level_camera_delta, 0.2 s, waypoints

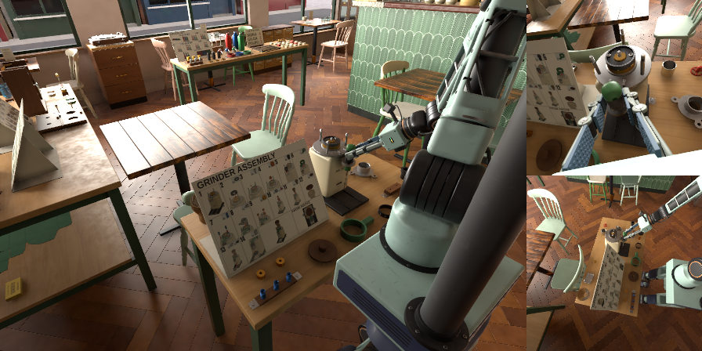R 297 515 880, -63 64 43, 57 0 82, 32. Base. Camera 734, -2 57 82, 100 3 0

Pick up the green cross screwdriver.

R500504500500500500468 B500500500
